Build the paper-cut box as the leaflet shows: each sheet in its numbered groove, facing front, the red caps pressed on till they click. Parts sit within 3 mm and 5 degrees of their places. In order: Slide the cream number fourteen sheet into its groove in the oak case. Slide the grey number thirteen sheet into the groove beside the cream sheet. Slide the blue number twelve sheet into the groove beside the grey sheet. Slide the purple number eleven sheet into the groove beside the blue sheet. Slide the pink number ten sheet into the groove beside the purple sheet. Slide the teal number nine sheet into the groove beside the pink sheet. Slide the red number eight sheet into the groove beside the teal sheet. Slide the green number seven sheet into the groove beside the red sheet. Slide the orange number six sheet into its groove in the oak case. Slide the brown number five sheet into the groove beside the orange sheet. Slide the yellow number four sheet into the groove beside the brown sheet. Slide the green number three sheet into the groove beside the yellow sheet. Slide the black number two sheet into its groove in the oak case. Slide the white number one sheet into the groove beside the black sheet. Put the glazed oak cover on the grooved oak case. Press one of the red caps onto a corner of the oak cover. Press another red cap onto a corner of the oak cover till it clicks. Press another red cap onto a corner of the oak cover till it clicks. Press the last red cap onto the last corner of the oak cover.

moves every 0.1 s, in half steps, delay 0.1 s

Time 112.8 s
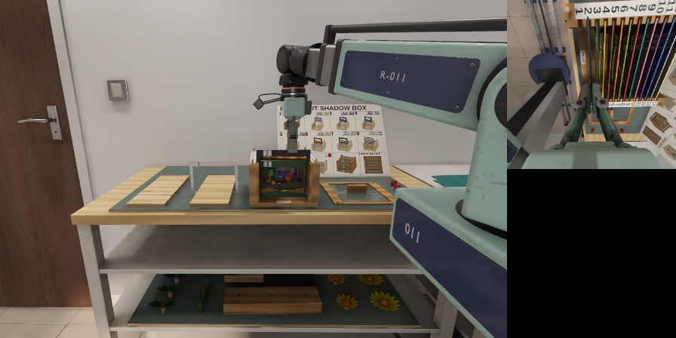C515 R528538438500600499502501600001e538486415

R500518500500500500515
hold
hold
hold
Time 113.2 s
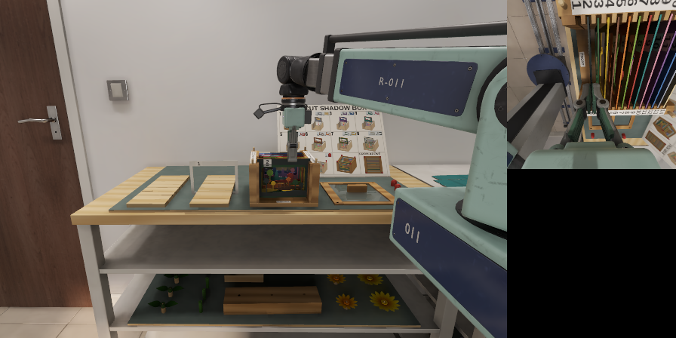C515 R528541438500600500502500600006e538488415

hold
hold
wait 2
R488470504
R473446511
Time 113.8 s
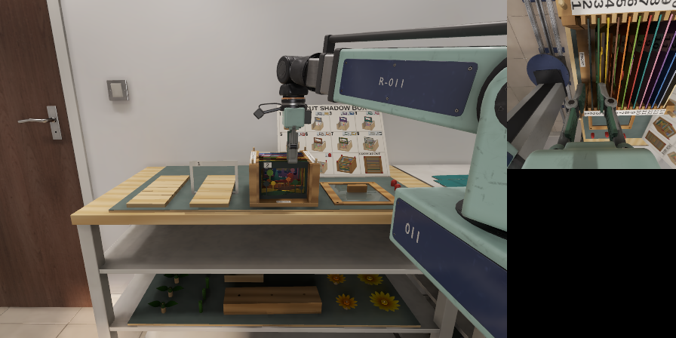C515 R528541438500600500502500600021e538488415

R438444525
R407464536
R383484545
R373494548
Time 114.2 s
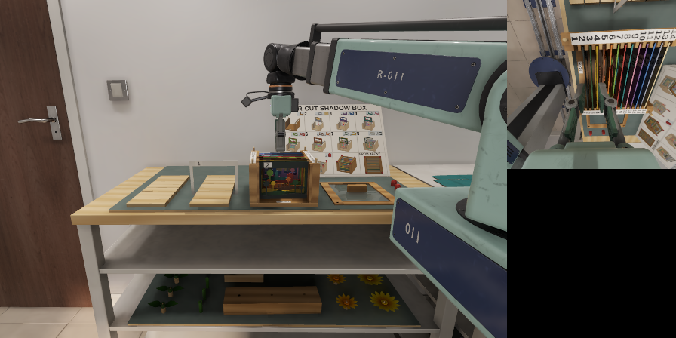C515 R517533442500600500502500600021e531481419

R370498547
R370500547501500502500
R370500547
R374504546
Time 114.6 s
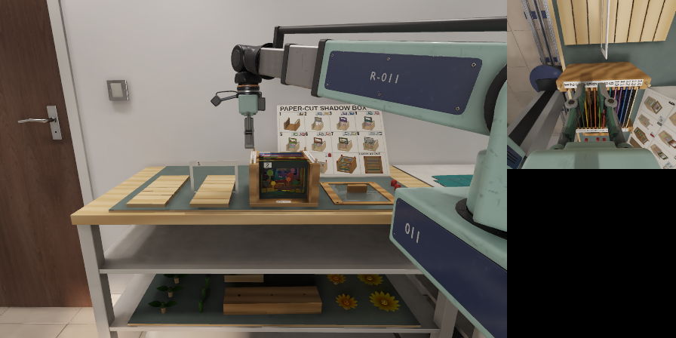C515 R493533451500600500502500600021e506480430

R392522540
R413540532
R449540519
R475526510
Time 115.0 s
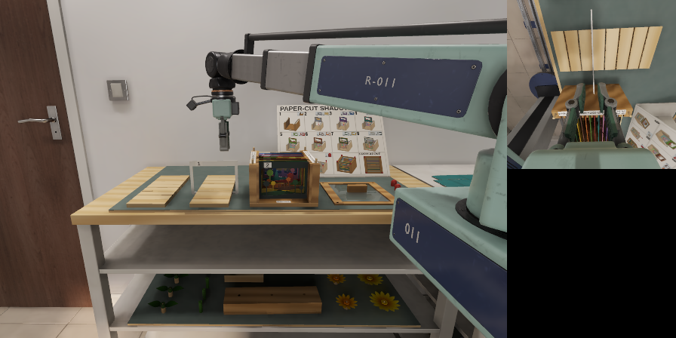C515 R477537457500600500502500600021e492484437

hold
R500504500
hold
hold
R500500500
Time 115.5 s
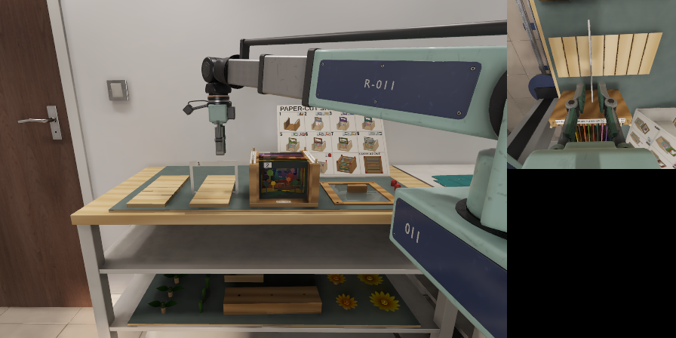C515 R476539457500600500502500600021e491485437

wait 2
R500516500
R498530501
R498542501
R498542501
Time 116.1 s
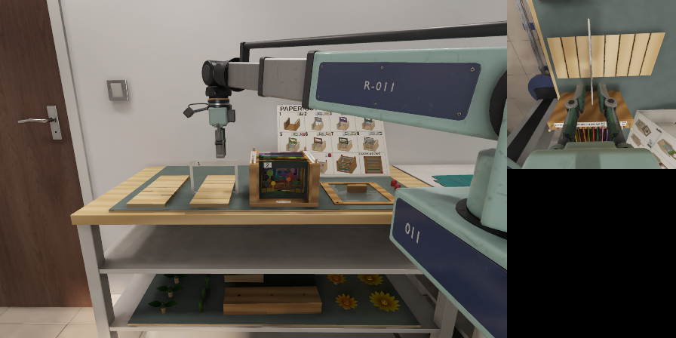C515 R476543457500600500502500600021e491488437

R500530500
hold
hold
R500500500500500500479
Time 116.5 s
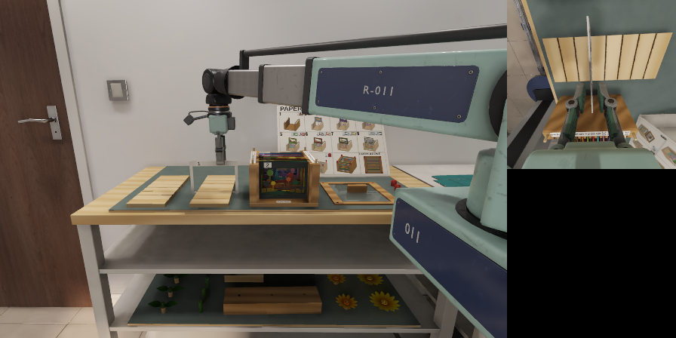C515 R476546457500600500502500600021e491491437

hold
hold
hold
hold
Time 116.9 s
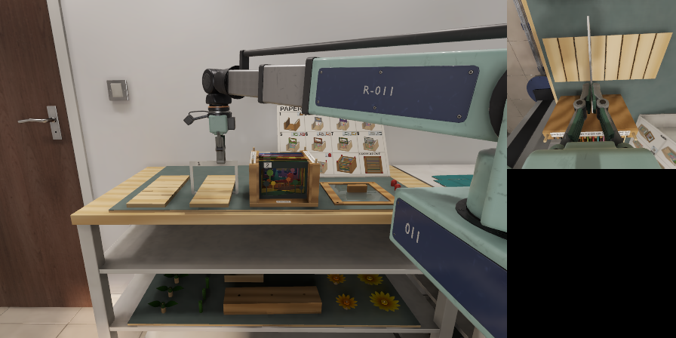C515 R476546457500600500502500600001e491491437

hold
R500494500
R500466500
R500430500
R500394500
R502374499
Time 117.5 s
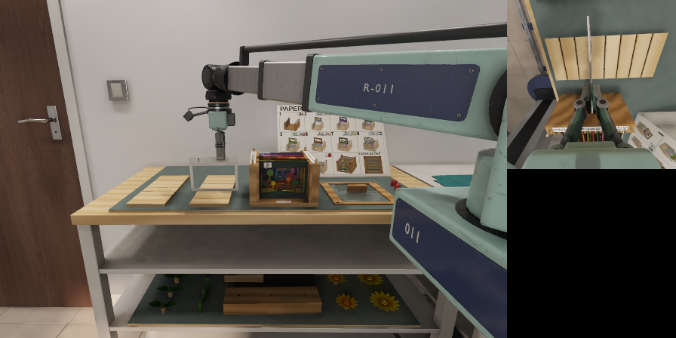C515 R476540457500600500502500600001e491483437

R509364495
R523366490
R553388477
R586416464
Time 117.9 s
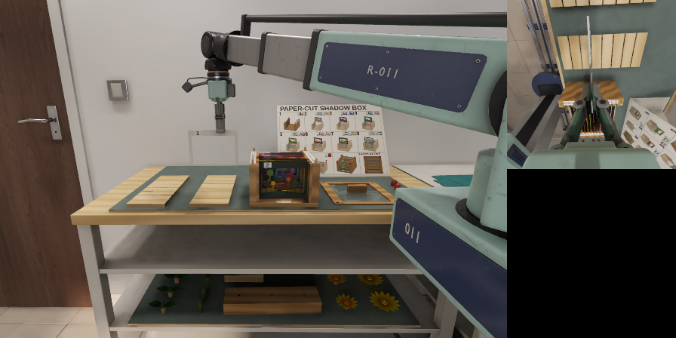C515 R478517456500600500502500600001e494465436

R612452452
R625478446
R630494443
R630498443
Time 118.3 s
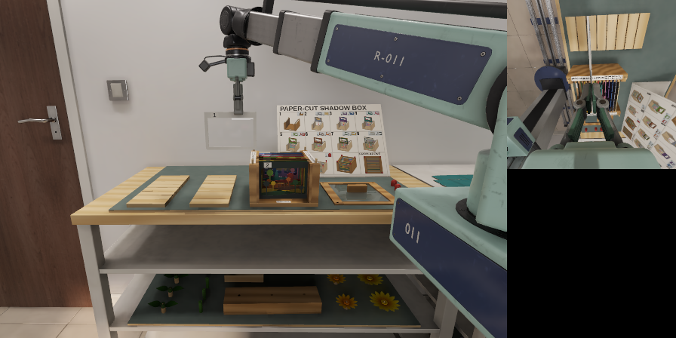C515 R494509450499600500502500600001e507460430

R630500443
R628502444
R616514451
R595526460
